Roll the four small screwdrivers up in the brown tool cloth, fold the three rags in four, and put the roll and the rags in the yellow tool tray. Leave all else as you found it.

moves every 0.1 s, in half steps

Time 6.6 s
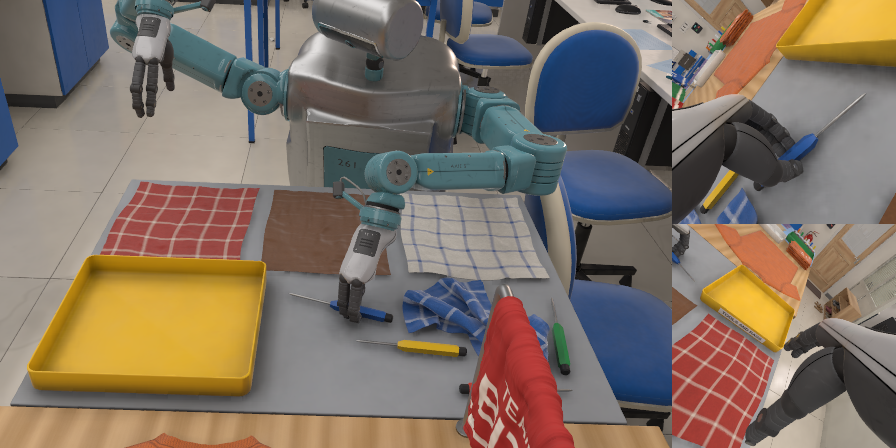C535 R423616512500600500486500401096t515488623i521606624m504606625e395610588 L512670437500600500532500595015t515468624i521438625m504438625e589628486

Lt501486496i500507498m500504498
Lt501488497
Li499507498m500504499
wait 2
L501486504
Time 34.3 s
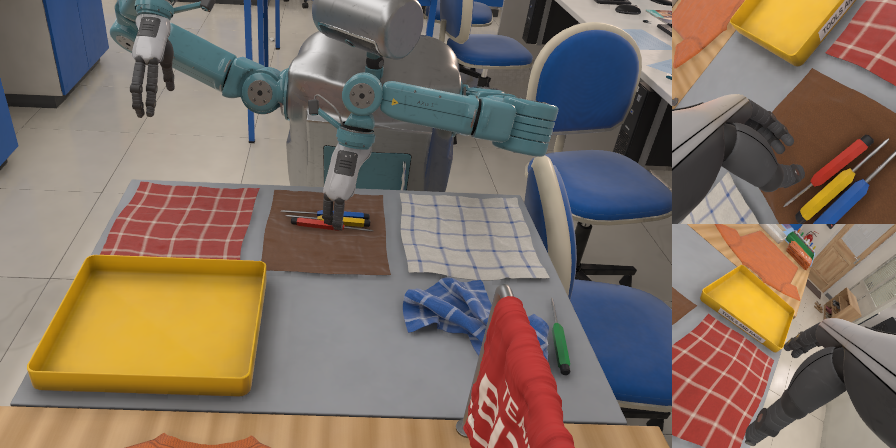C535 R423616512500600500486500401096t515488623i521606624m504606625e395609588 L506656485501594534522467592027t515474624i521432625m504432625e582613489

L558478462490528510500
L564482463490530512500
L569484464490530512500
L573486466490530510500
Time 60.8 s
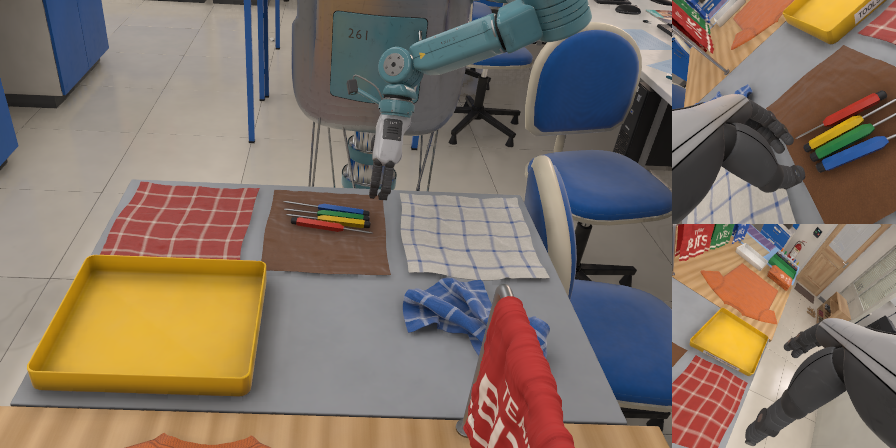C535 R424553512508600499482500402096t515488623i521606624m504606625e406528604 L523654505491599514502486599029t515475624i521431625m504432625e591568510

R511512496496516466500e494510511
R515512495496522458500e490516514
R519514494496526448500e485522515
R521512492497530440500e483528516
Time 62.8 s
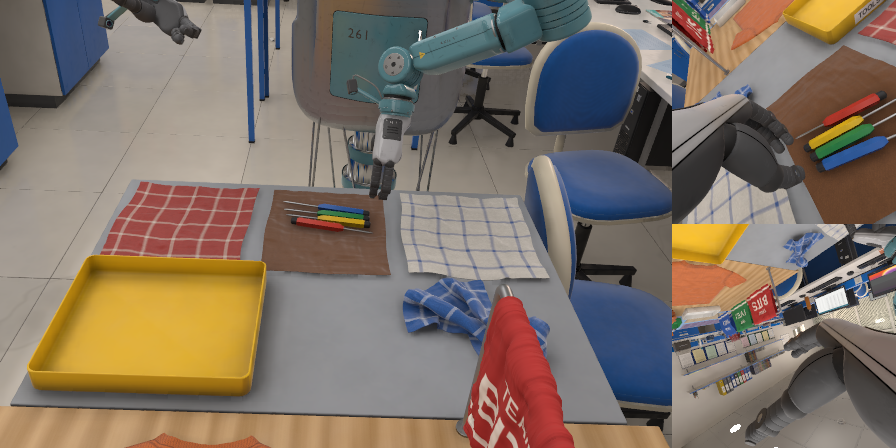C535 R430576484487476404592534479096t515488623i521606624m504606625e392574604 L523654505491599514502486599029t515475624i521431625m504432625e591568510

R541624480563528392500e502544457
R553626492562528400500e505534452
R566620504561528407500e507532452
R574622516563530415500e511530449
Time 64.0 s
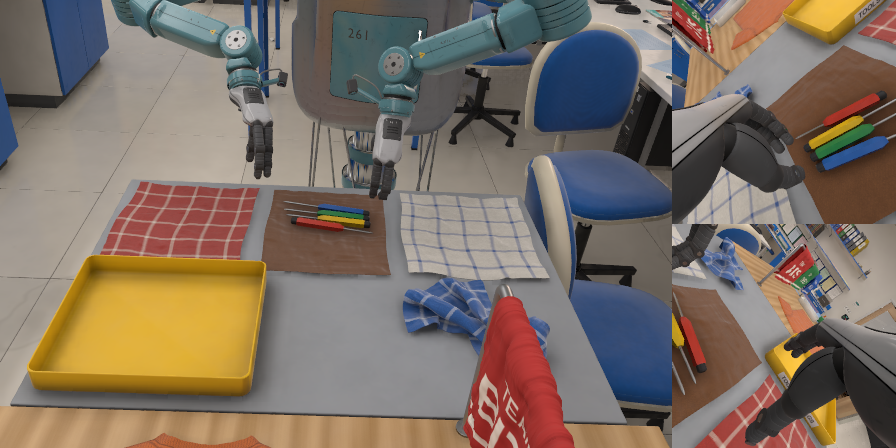C535 R468644503497597475528477407096t515488623i521606624m504606625e399589573 L523654505491599514502486599029t515475624i521431625m504432625e591568510

R519538545528528488500e514496467
R512532540523526494500e512494469
R507526535520524496500e511494473
R504520530516520497500e510494480
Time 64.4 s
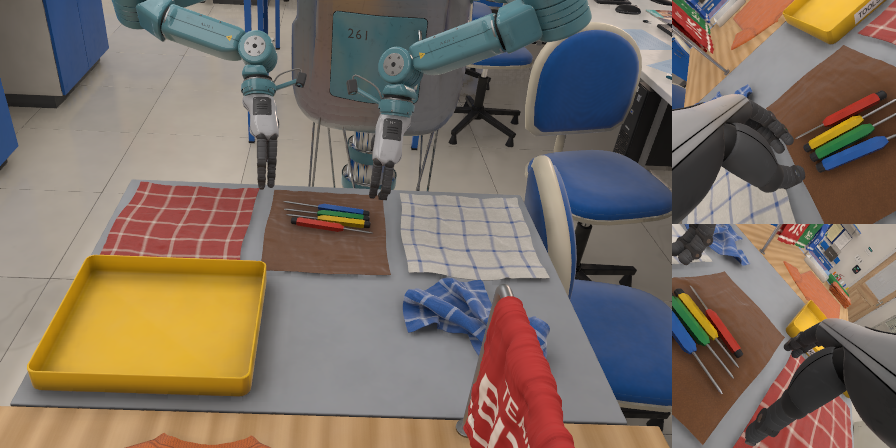C535 R471651512500600493508493401096t515488623i521606624m504606625e402588567 L523654505491599514502486599029t515475624i521431625m504432625e591568510

R501516524512516498500e509494484
R501510516508510500500e506496487
R500506510504506501500e504498491
R499504506
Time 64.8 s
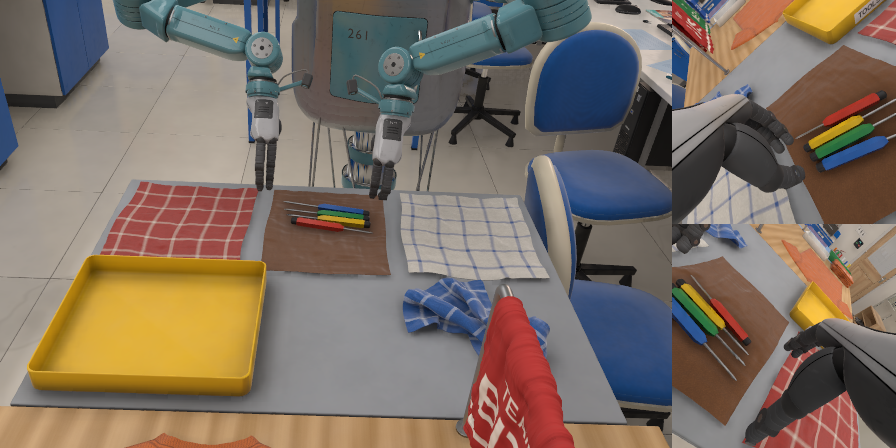C535 R471654517500600500499500400096t515488623i521606624m504606625e403587564 L523654505491599514502486599029t515475624i521431625m504432625e591568510

R500500502500502500500
R500500500
hold
hold
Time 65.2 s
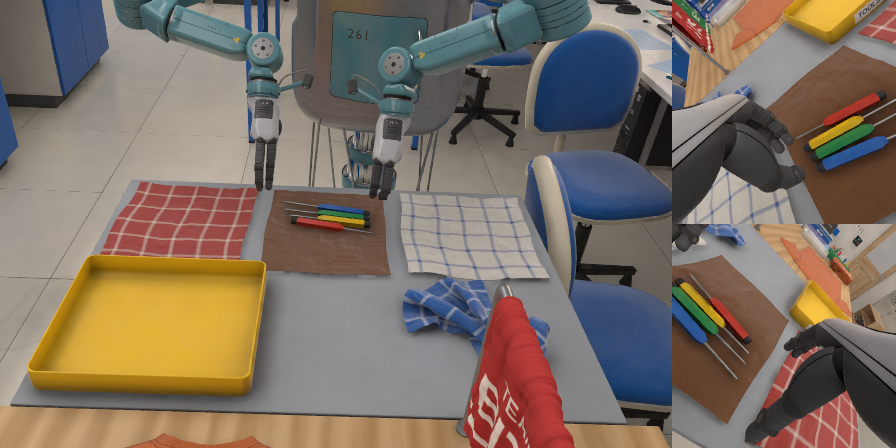C535 R471654517500600500498500400096t515488623i521606624m504606625e403587564 L523654505491599514502486599029t515475624i521431625m504432625e591568510

R502500502t500505501i500495501m500494500 L501500504t501499500i500499500m500499500
R505502503t500511501i500489501m500489500 L502502510498500498500t501495499i500502500m500501500
R505502505t500511501i500488501m500488500 L501502516495500497500t500498500i500501500
R505502507t500513500i500488500m500488500 L502502520493500497500t500498500m500500501
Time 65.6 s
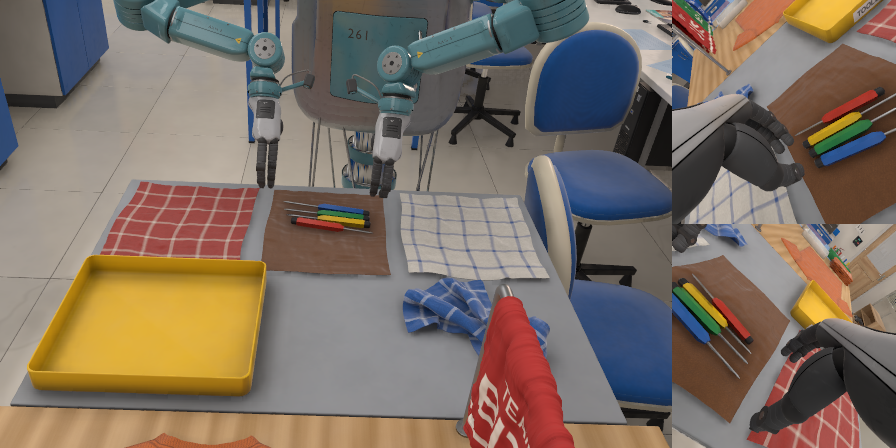C535 R472654518500600500498500400080t515499624i521593626m504595625e404588563 L524654507493599511501489599025t515473624i521432625m504432625e590568510

R507504507498500500500t500512500i500489500m500488500 L502504522491500496500t500494499i499504499m500502500
R508506509t500512500i500489500m500488500 L503508524491500496500t500501500i499500500m501500500e485520499
R508508509498500500500t500512500i500489500m500488500 L501508524493500495500t500496499i500503499m500502499e489524498
R507508507t500511500i500489500m500488500 L500508522493500497500t500503501i500500501m500501500e490526500
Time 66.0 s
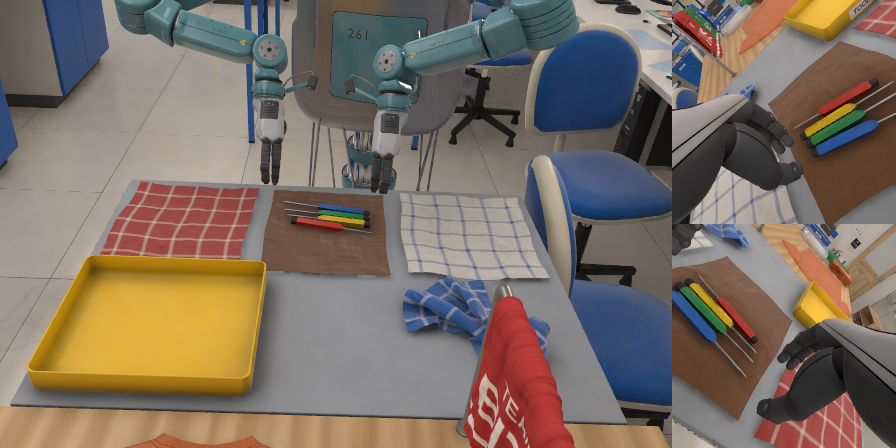C535 R474655519500600498498498400050t515514625i521579626m504579625e404589563 L524655512496600506501495600021t515470623i521434624m504433625e587571510

R507508507t500510500i500488500m500488500 L502508520493500497500t500498500i500501500e492524500
R507508507t500509500i500489500m500489500 L502508520493500497500t501494499i500503500m500502500e490530502
R505510507498500500500t500509500i500494500m500495500 L501510518495500497500t500502500i500499500m500500501e492530502
R505510505t500503500i500496500m500496500 L501510516495500497500i500499501e492528502
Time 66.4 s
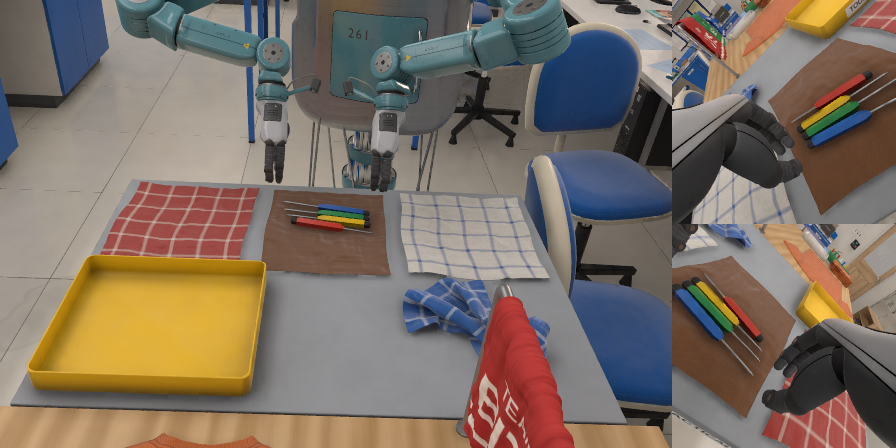C535 R475657521500600497498497400028t515525625i521567626m504568625e405591562 L525657516498600501501499600020t515469624i521435625m504434625e585577510

R505510505m500499500 L501510516495500497500m500499500e491530504
R505512505t500505499i500495499m500497499 L501510516495500497500e493528503
R505512505t500502500i500500499m500499500 L503512514496500499500e495530505
R505512503i500501500 L502512512496500499500e495528505
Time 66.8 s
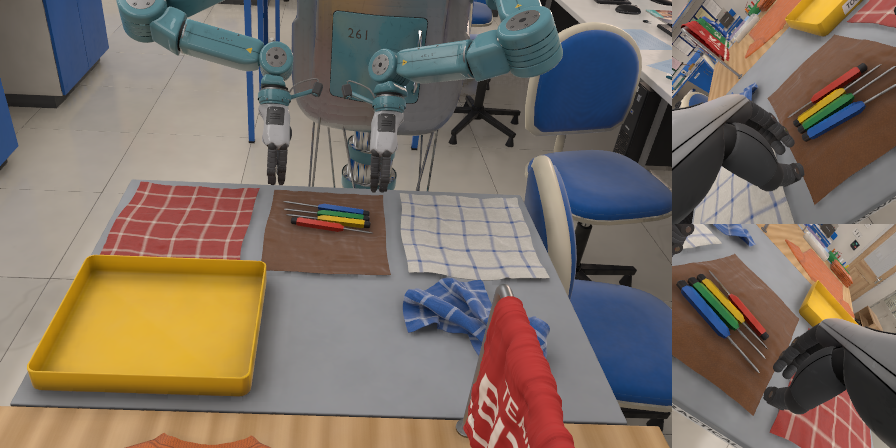C535 R476659522500600497498497400022t515528624i521564625m504566625e406593562 L525659519499600498501502600024t515473624i521434626m504434625e584584511

R502512502m500501500 L502512510
R503512504 L500512508
R501512504498498498500 L499514506
R500512502 L501514506
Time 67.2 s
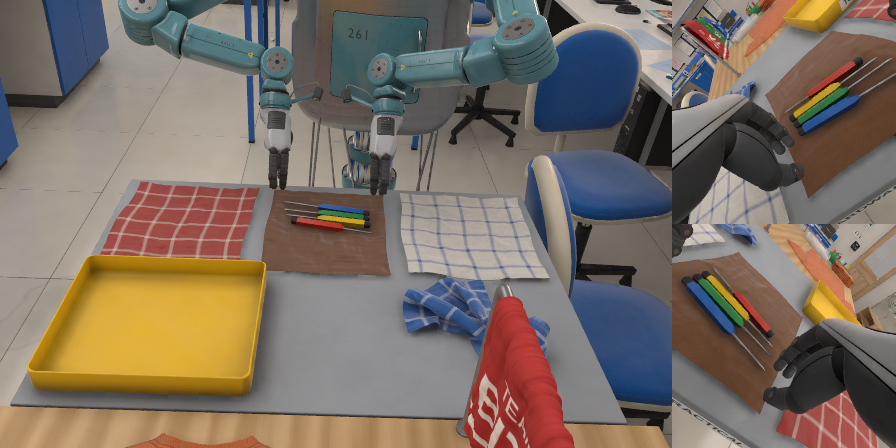C535 R476662522500600496499496400024t515527625i521566626m504567625e407595562 L525662520500600497501503600024t515473624i521434626m504434625e583587511

R500514502500500500500 L501514506
R502516502 L501516506
R500518502 L501518504
R500518500 L498518502e501524506
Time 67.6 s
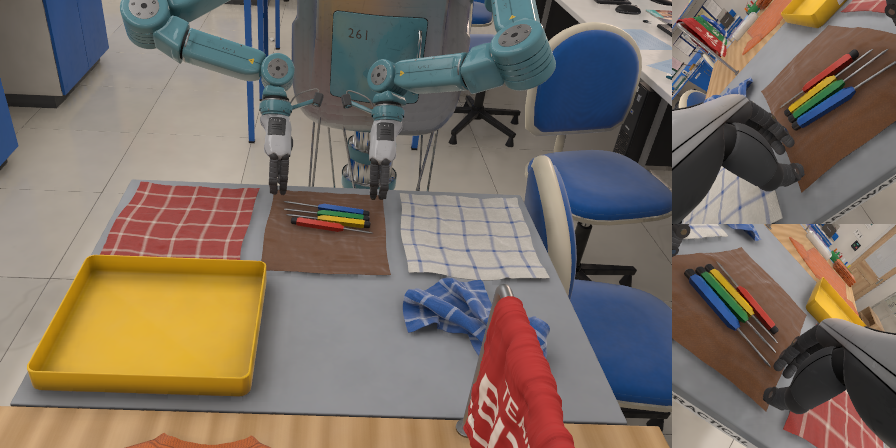C535 R476666523500600497499497400024t515527625i521566626m504567625e407597562 L525666522500600497501503600024t515473624i521434626m504434625e582590512

R500518500 L498518502e505528507
R502518502 L500516502498500500500e505526507
R500514502 L502514502e503518506
R500512500 L500512500
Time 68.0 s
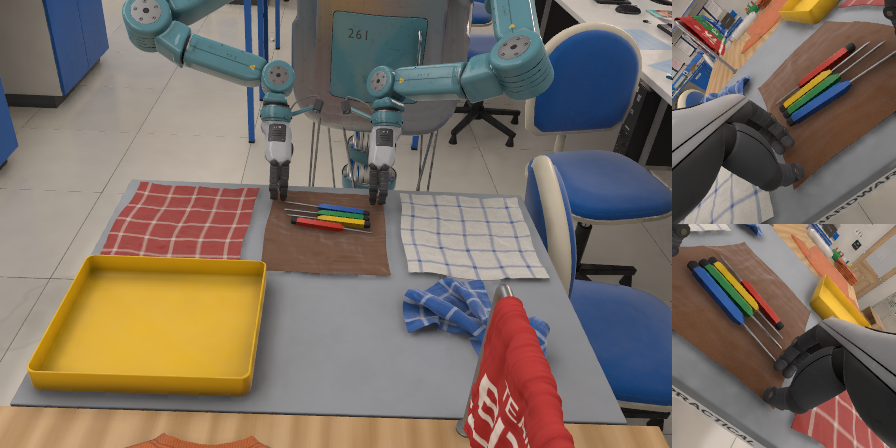C535 R477669523500600497499497400024t515527625i521566626m504567625e408598562 L525669522500600496501504600024t515473624i521434626m504434625e583595513

R500510500 L500510500
R500506500 L500506500
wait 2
L500500500
R500502500 L500502500
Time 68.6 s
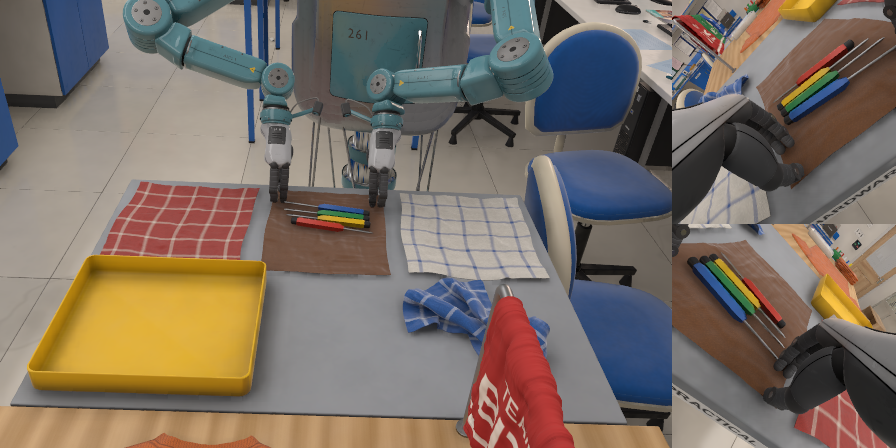C535 R477670523500600497499497400024t515527625i521566626m504567625e408599562 L525670522500600496501504600024t515473624i521434626m504434625e583596513

Rt500501500
R500504500 L500502500
hold
hold
hold
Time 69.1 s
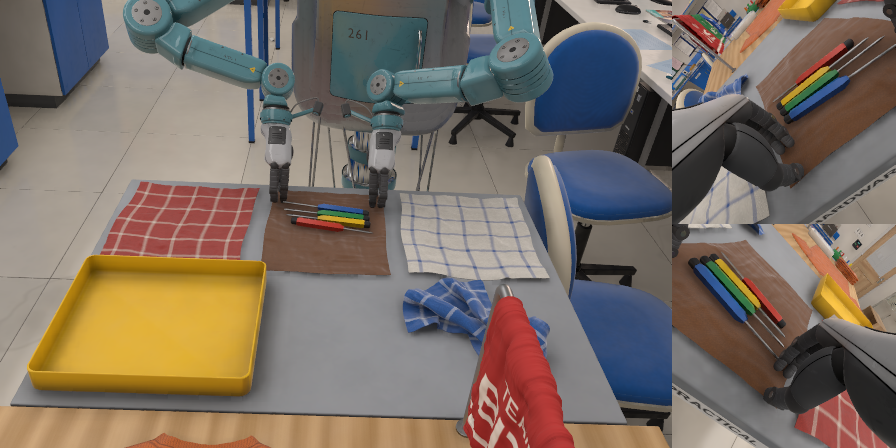C535 R477670523500600497499497400024t515527625i521566626m504567625e408599562 L525670522499600496501504600024t515473624i521434626m504434625e583596513

R500504498t500506500i500495500m500496500 L500500498t500496500i500507499m500505500
R499504494 L499500496
R498504492i500494500m500496500 L498500492i500506500m500505500
R498504492t500506500i500494500m500495500 L500500492t500497500i500504500m500505500
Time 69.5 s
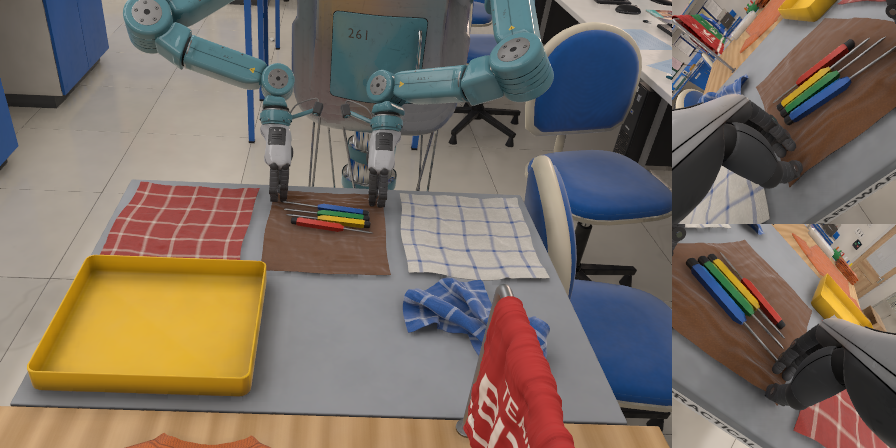C535 R477670522500600497499497400014t515532625i521560626m504562625e408599562 L525670521499600496501504600014t515469624i521441625m504439625e583596513

R499504494t500505500i500494500 L501500494t500497500i500504500m500505500
R501504494t500506500i500494500m500495500 L499500494t500497500i500505500m500505500e509510502
R501504494t500506499i500494499m500495500 L499500494t500497500i500505500m500505500e513516506
R499504494t500506499i500494499m500495500 L501500494t500497500i500505500m500505500e513514506
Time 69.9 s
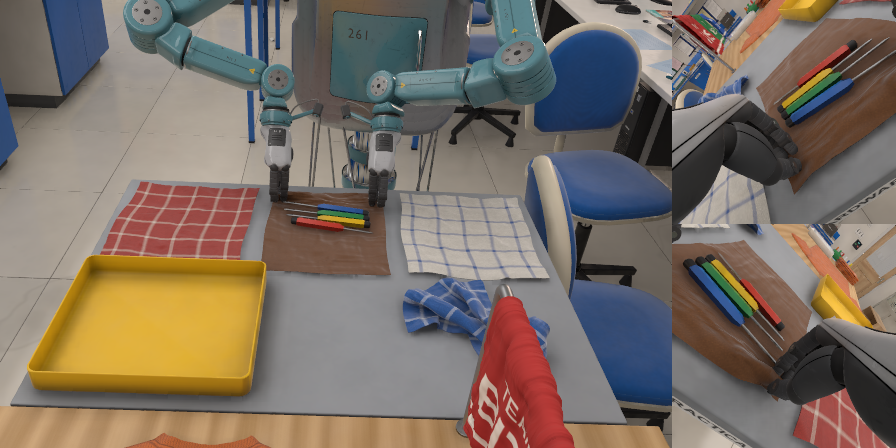C535 R477670521500600497499497400001t515538625i521553625m504556625e409599562 L525670520500600496501504600004t515465624i521447626m504445625e585597514

Rt500506499i500494499m500495500 Lt500496501i500506500m500505500
Rt500505500m500495500 Lt500496500i500505499m500505500
Rt500506500i500495499m500495500 Lt500495500i500505499m500505500
Rt500501500m500495500 Lt500494500m500504500
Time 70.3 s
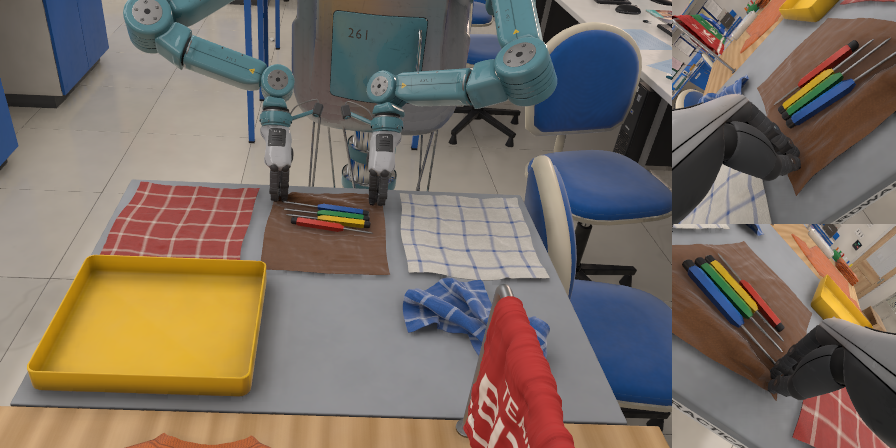C535 R477670520500600497499497400000t515539626i522552626m504551626e409599561 L525670520499600496501504600000t515462625i521451625m504452626e586598514

Rt501506498m500498499 Lt500496499i500498500m500499499
Rt502515495i498490496m500496497 Lt501493498i499506498m500502499
Rt502523491i498486494m500494496 Lt501487495i499511496m500505498
Rt503525490i498485493 Lt502481492i498516493m501508497
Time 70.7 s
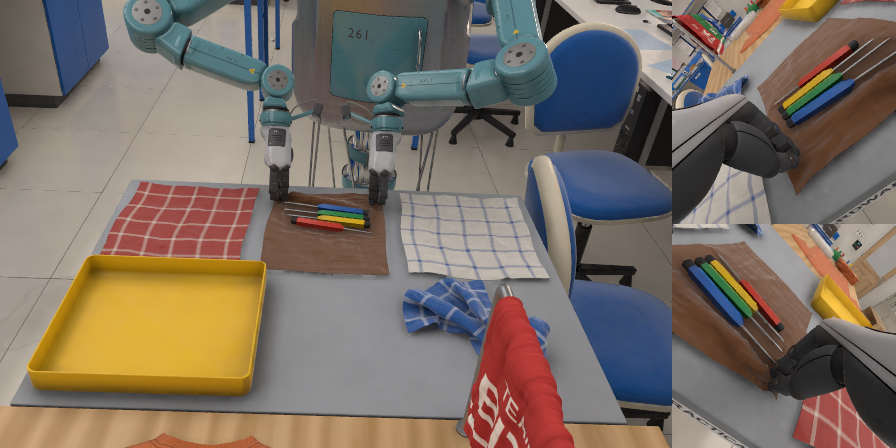C535 R477670520500600497499497400000t514540625i522550626m504549625e409599561 L525670520499600496501504600000t515460624i521451625m504453625e586598514

Rm501494497 Lt502480492i498515493
Ri495487494
Lt501494498i498502499m499498499
L500496500t501495498i499501499m499497499
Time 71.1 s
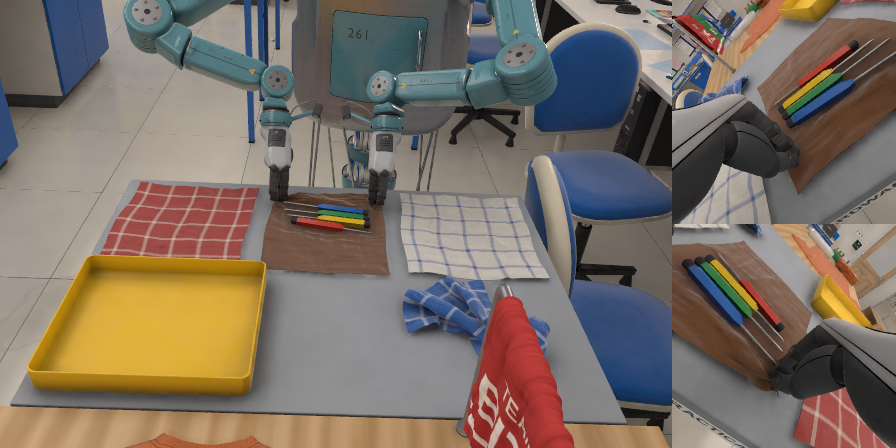C535 R477670520500600497499497400000t513543624i521552626m504550625e409599562 L525670520499600496501504600000t515459624i521451625m505452625e586598514

L500490500t500499499i500499500m499497500
R500502500i499483493 L500488502498500498500t500498499i500501499
L499490504494500499500
L497494505t500498499
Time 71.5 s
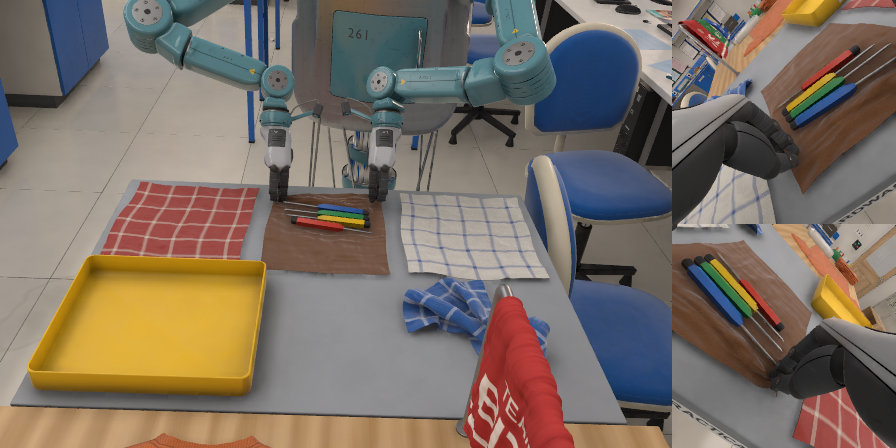C535 R477670520500600497499497400000t514543624i521551626m504550625e409599561 L525668520500600494501506600000t515459624i522449625m504450625e585598514

hold
Lm500501500
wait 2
L498500502t500499500i500501500m500499500
L499500506t500505501i500495501m500493501
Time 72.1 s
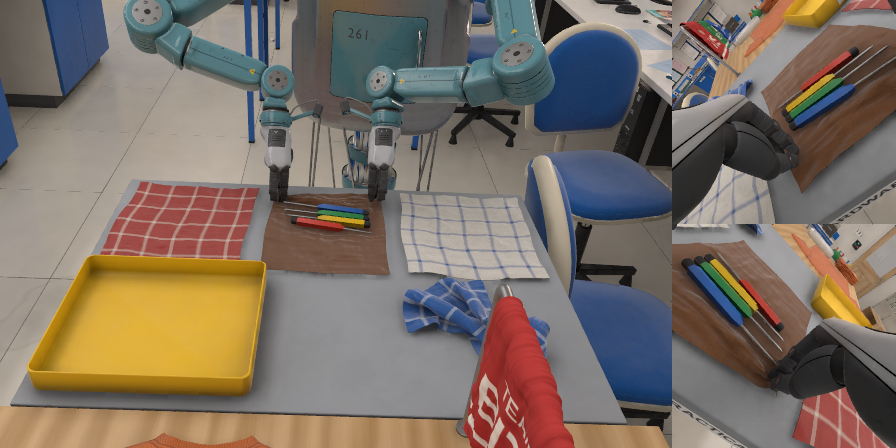C535 R477670520500600497499497400000t514543624i521551626m504550625e409599561 L525668521500600494501506600000t514459623i522449625m504450625e585598514

L497500507t500513501i500486501m500487501
L497502505t500516500i500483500m500483500
L498502502t500512500m500487500
L500502502
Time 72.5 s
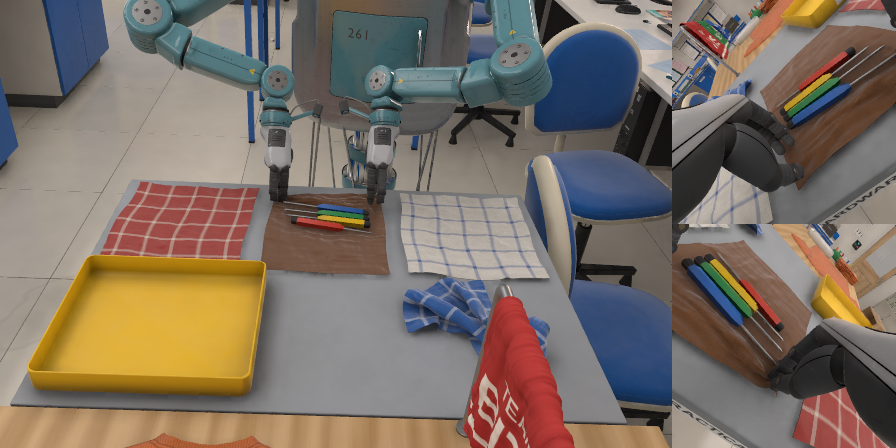C535 R477670520500600497499497400000t514543624i521551626m504550625e409599561 L524668522500600494501506600027t514474624i522432626m504433625e584598514

L500504500t501501500i499499499
L500506500i499500500
L500506500
L500506500
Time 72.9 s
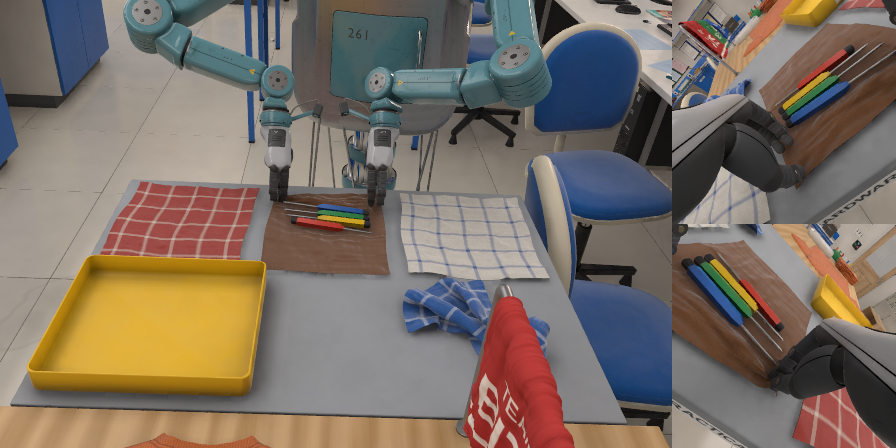C535 R477670520500600497499497400000t514543624i521551626m504550625e409599561 L524669522500600494501506600028t515475624i521431626m504432625e584599515

L500506500
L500506500
L500506500
L500506500
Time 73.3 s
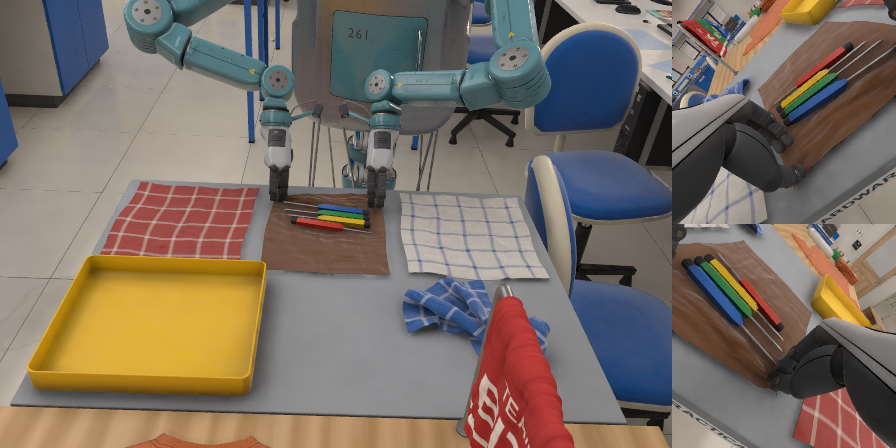C535 R477670520500600497499497400000t514543624i521551626m504550625e409599561 L524670522500600494501506600028t515474624i521432626m504432625e584600515

hold
Lt500501501
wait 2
L501504496t500498500i500504500m500503500
Lt500495500i500506500m500505500
L501506494i500506500m500505500
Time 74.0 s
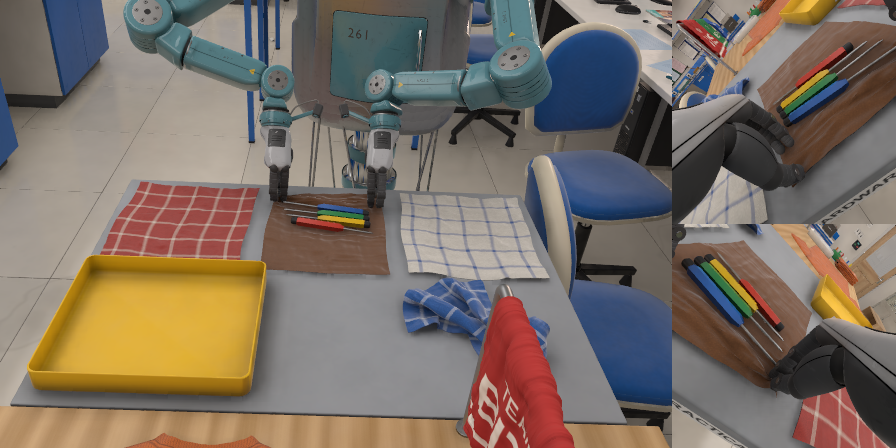C535 R477670520500600497499497400000t514543624i521551626m504550625e409599561 L524670522500600494501506600023t515473624i521435626m504434626e584600515

L500504492t500495500i500506500m500506500
L502504489t501495500i500506500m500506500
L500504492t500495500i500506500m500506500
L501504494t500495500i500507500m500506500
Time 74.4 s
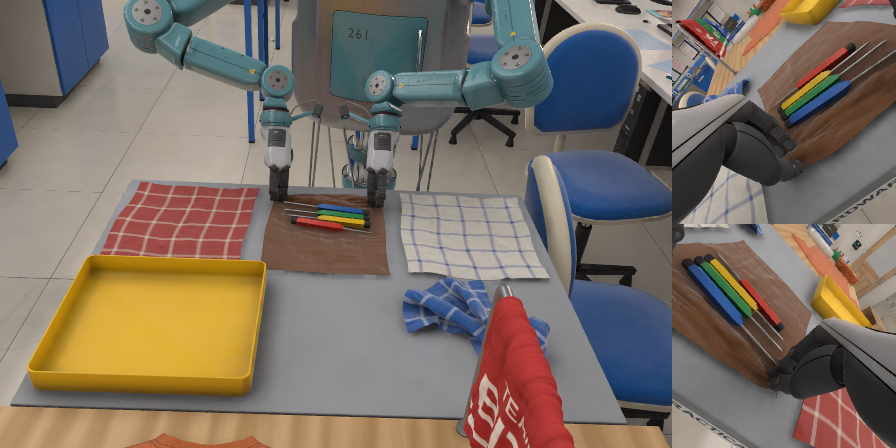C535 R477670520500600497499497400000t514543624i521551626m504550625e409599561 L524670520500600494501506600012t515468624i521441626m504441626e585599515

L501504494t500495500i500507500m500506500
L501504494t500495500i500507499m500506500
L501504496t500495500i500507498m500506500
Lt500495500m500506500
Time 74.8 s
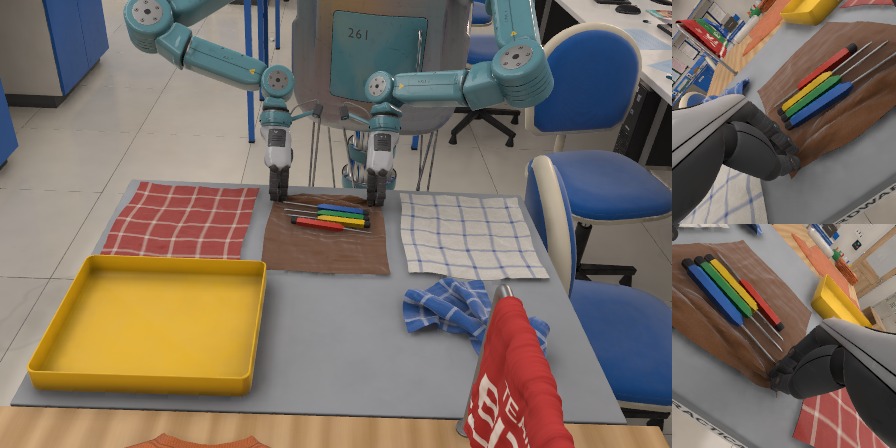C535 R477670520500600497499497400000t514543624i521551626m504550625e409599561 L524670519500600494501506600000t515463625i521449626m504448626e585599515

Lt500494500i500504499
Lt501494498m500502498
Lt501486495i499510496m500505497
Lt502478492i498515494m501508496
Lt502476491i498516493m501508496
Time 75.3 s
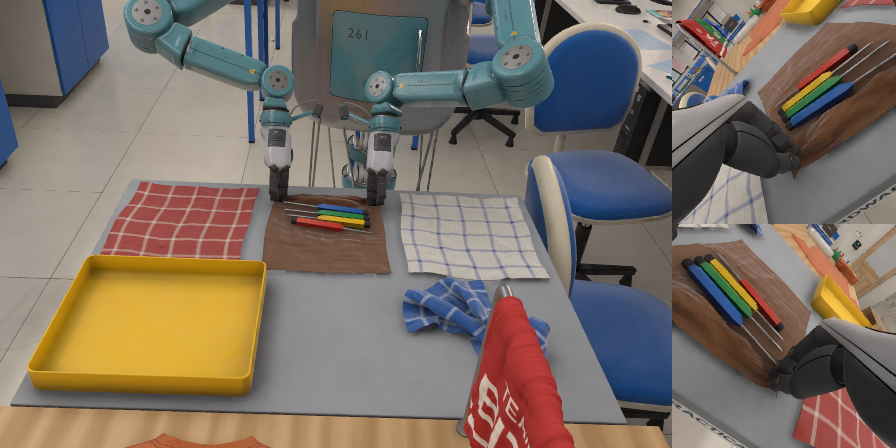C535 R477670520500600497499497400000t514543624i521551626m504550625e409599561 L524670519500600494501506600000t515462625i521450626m504452625e585599515

hold
hold
R500498498 L502500498
R499494496502500500500 L502496498504500499500
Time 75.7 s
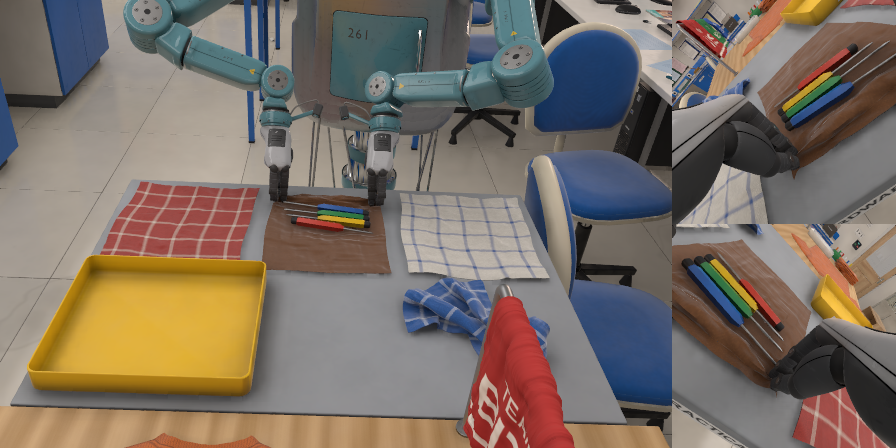C535 R477670520500600497499497400000t514543624i521551626m504550625e409599561 L524670519500600494501506600000t514461625i519449626m504452625e585599515

R499488494504500499500 L501488496506500499500
R501484494506500501500 L499484494508500500500e507480493
R500482492508500500500 L498482492510500500500
R500482488510500500500 L500482490512500500500
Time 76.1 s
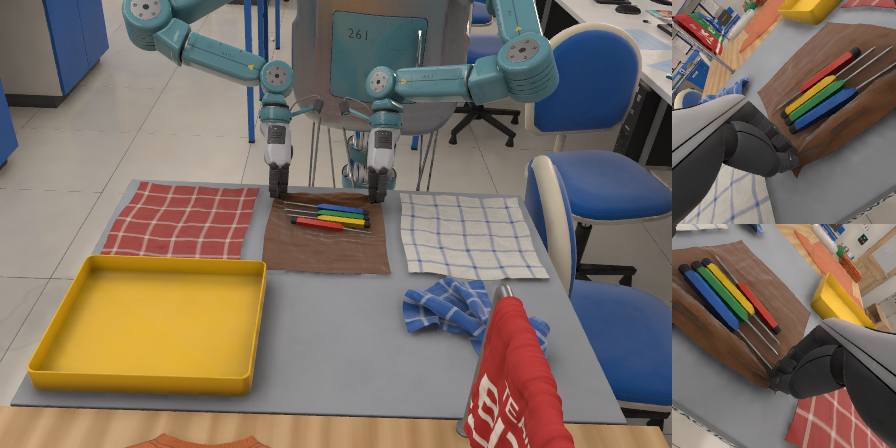C535 R477667519500600501499501400000t514543624i521551626m504550625e409596560 L524667518500600500501500600000t514461625i519449626m504452626e587596513

R499484486510500500500e501476485 L500482490514500499500
R500484488510500500500e503478485 L500484488512500500500
R499486486510500500500e505480485 L501484485512500500500
R501486484510500500500 L501486485514500499500
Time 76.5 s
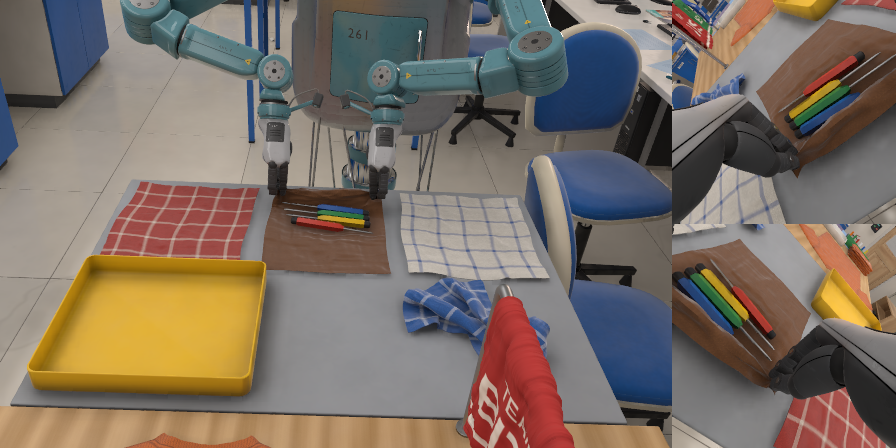C535 R476664517500600509499509400000t514543624i521551626m504550625e409592557 L524664516500600509501491600000t514461625i519449626m504452626e590592512

R501486484512500500500 L499486484514500499500
R499488484512500500500 L499488484512500500500
R498488480514500499500 L501488482512500500500
R500488480514500499500 L500488480514500499500
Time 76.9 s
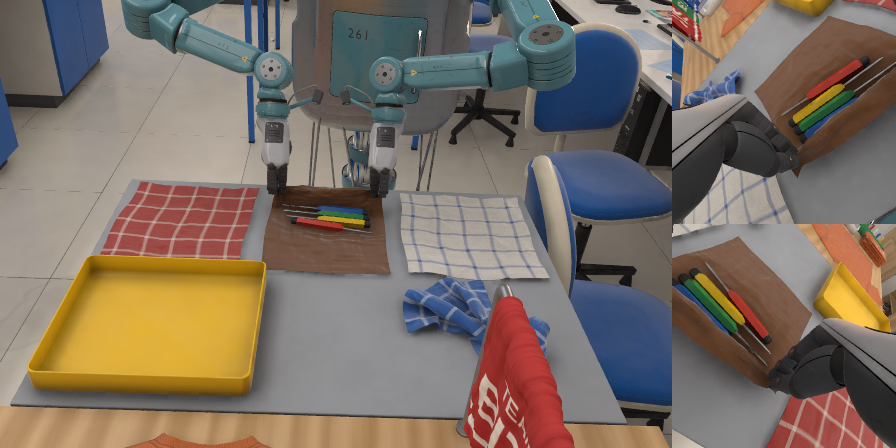C535 R476661513500598518499518402000t514543624i521551626m504550625e411588554 L524661513501598519501481598000t514461625i519449626m504452626e593589512

R500490480514500499500 L500490478514500499500
R498492480512500500500 L500492480513500502500
R499494482510500500500 L501494482510500500500
R501496485508500500500 L499496484508500500500
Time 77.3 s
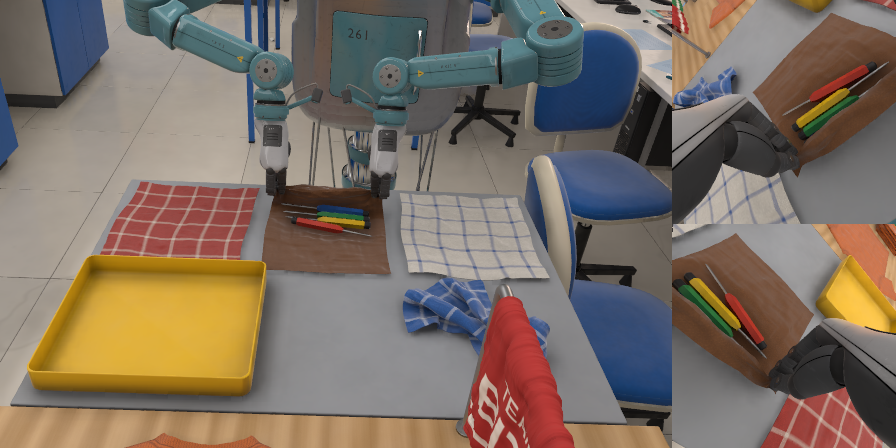C535 R477659509500596527499527404000t514543624i521551626m504550625e413586551 L524659509500596528501472596000t514461625i519449626m504452626e595587512

R500496490506500501500 L500498488
R498498492506500499500 L500498492504500499500
hold
R500500498500500500500
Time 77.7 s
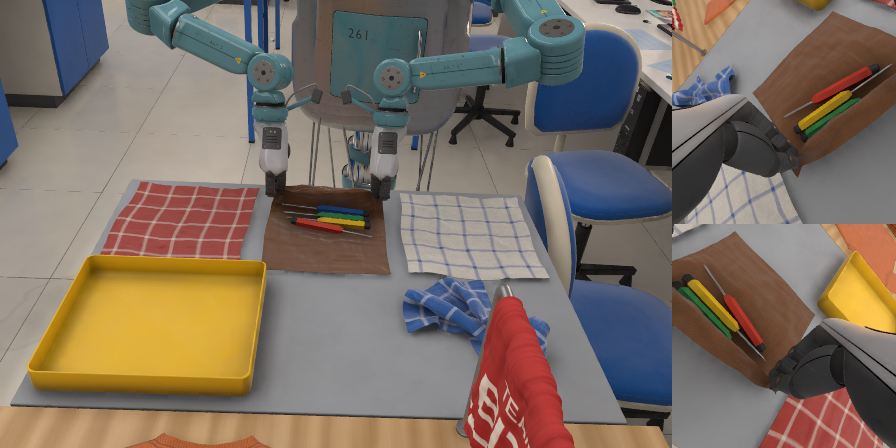C535 R476659508501595531499531405000t514543624i521551626m504550625e414585550 L524658507501595531501469595000t514461625i519449626m504452626e596587512

hold
hold
hold
hold
R501500496502500500500 L499502496502500502500
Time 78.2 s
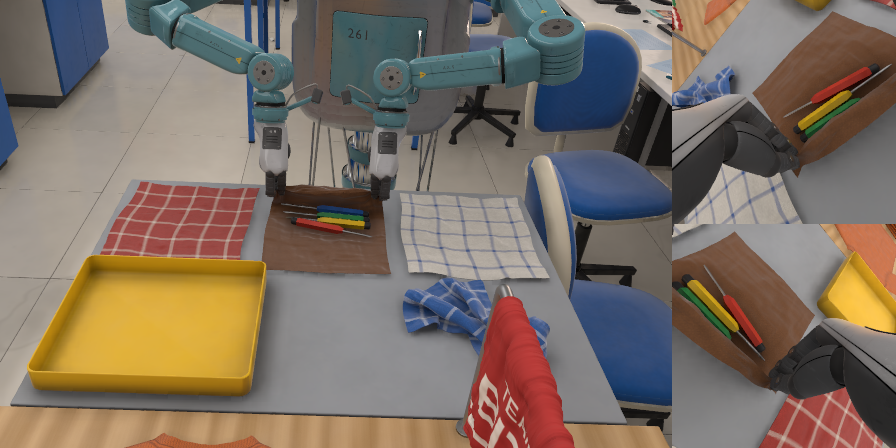C535 R476659508500595531499531405000t514543624i521551626m504550625e414585550 L524659507501595531501469595000t514461625i519449626m504452626e596587512

R500500492506500501500 L500502490506500501500
R501500484508500500500 L501500484508500500500e500492498
R500500480510500500500 L498500480510500500500
R500502478512500500500 L498500478512500500500
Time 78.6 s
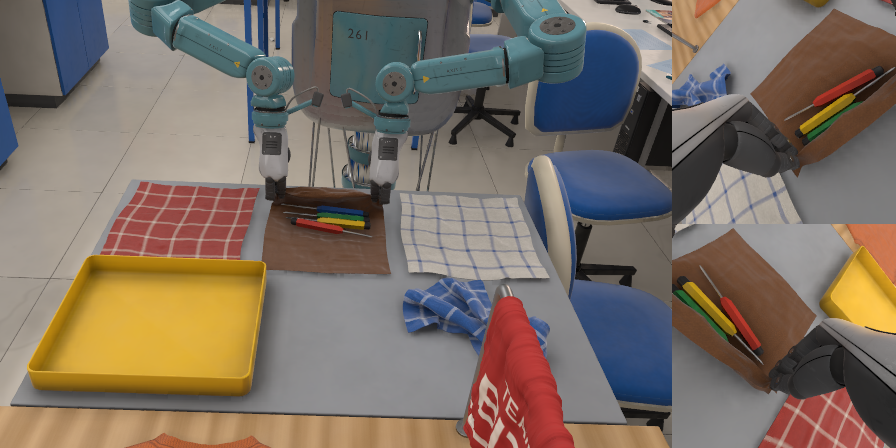C535 R477659504500593538499538407000t514543624i521551626m504551625e416585547 L524659504500593537501463593000t514461625i519449626m504452626e596586511

R499502476512500500500 L499500476512500500500
R501500475514500499500 L499502476512500500500
R501500475514500499500e524492479 L499502476514500499500
R501500475514500499500 L499500476514500499500
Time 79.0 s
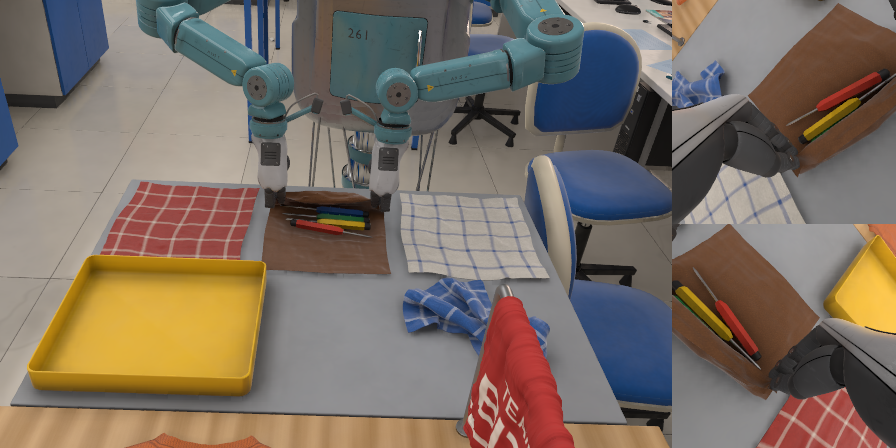C535 R477659500501588547499547412000t514543624i521551626m504551625e421585543 L524659499501588547501453588000t514461625i519449626m504452626e595586511

R499502476512500500500 L499500476514500499500
R499504476513500502500 L499504476514500499500
R499504476515500501500 L499506476514500499500
R499506476514500499500 L500508478514500499500
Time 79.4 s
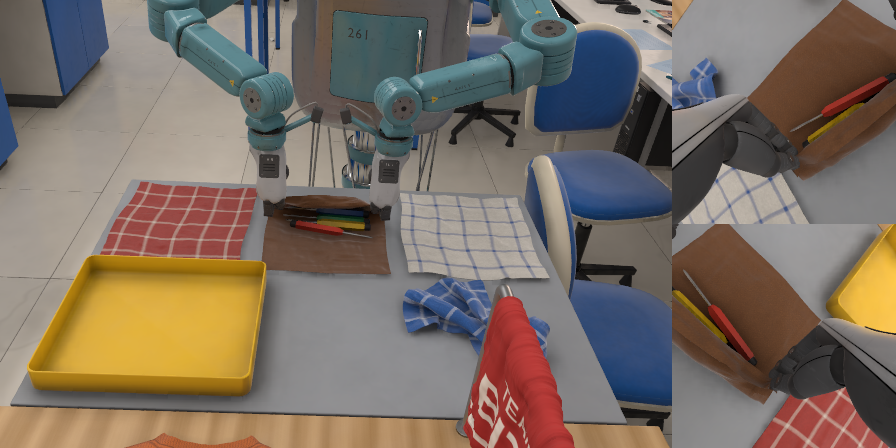C535 R477659495500583556499556417000t513543624i521551626m504551625e427585539 L524659494501583556501444583000t514461625i519449626m504452626e592587511

R500510478514500499500 L500508478513500502500
R500512480514500499500t504520492 L500510478513500502500
R501510482512500500500 L500510480512500500500
R499510484510500500500 L499510486510500500500
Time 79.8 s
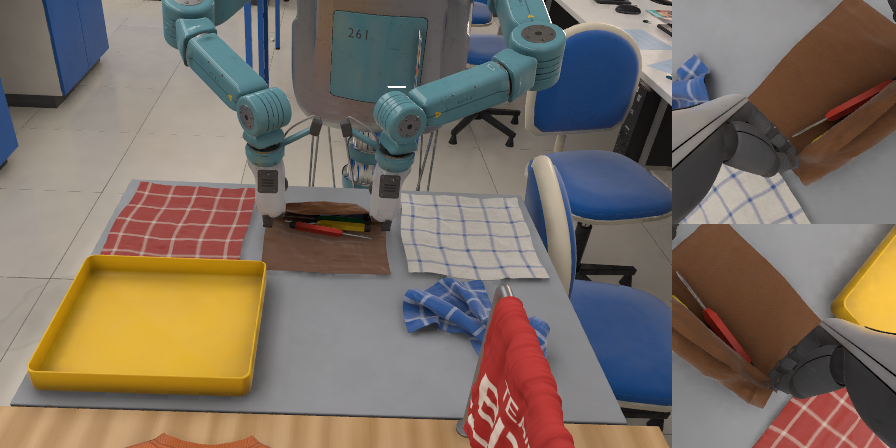C535 R477661491501577564499564423000t514544624i521551626m504551626e434587535 L524661490501577564501436577000t514461625i519449626m504452626e587590512

R499508486508500500500 L500508488508500500500
R500506490 L500506490506500499500
R501504494502500500500 L501504494504500499500
R500502498502500500500 L500502498
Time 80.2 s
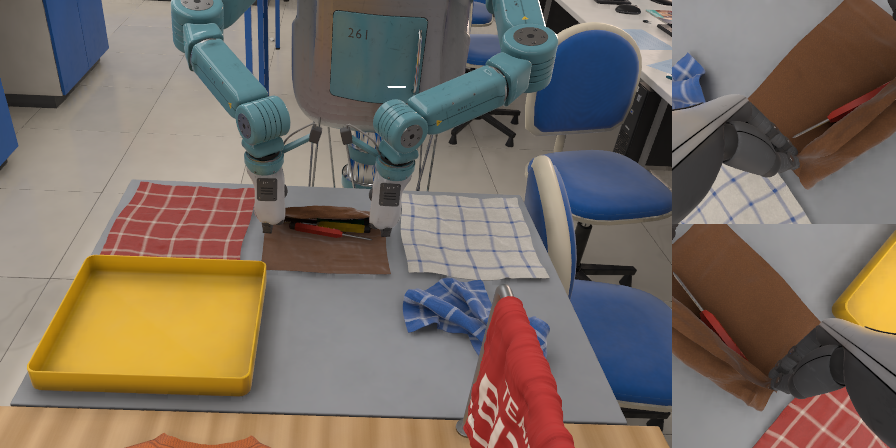C535 R477662489501574567499567426000t514544624i521551626m504551626e438589534 L524662488501574567501433574000t514461625i519449626m504452626e584591512

hold
hold
hold
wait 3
R500500498 L501500496502500500500
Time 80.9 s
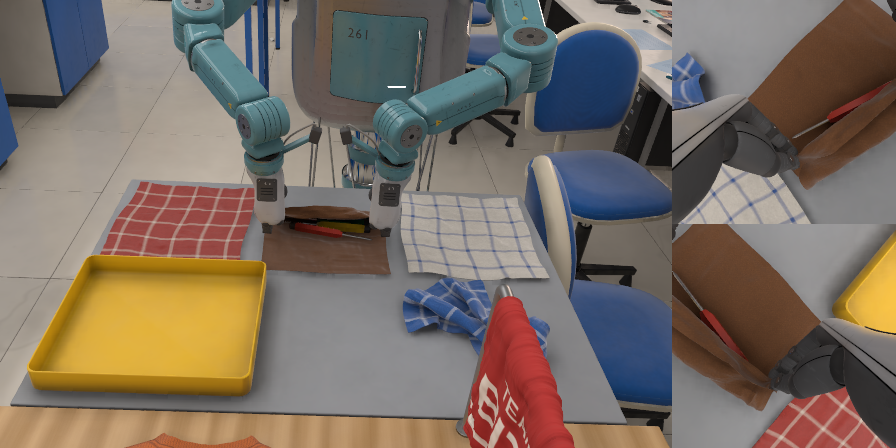C535 R477662489501574567499567426000t514544624i521551626m504551626e439589534 L524662488501574567501433574000t514461625i519449626m504452626e584591512

R501500494502500500500 L500500492
R500502492 L500502488502500500500
R500502492502500500500 L499502486502500500500
R498504492502500502500 L499502484504500499500
